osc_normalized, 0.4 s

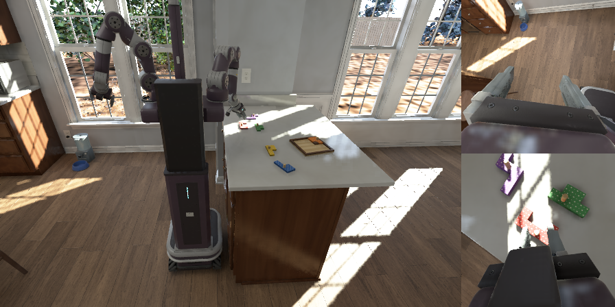R 373 -377 86, 39 -43 -82, -74 -68 0, 36. L 104 485 307, 57 37 -73, 8 -91 -40, 94. Base. Camera -1306 -164 769, 86 -6 -51, -7 -100 1

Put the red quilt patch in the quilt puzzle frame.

[0.025, 0.055, -0.039, -0.008, -0.008, 0.008, 0.22, -0.001, -0.002, 0.001, 0.000, 0.000, 0.000, -1.00, -0.001, 0.001, -0.001]
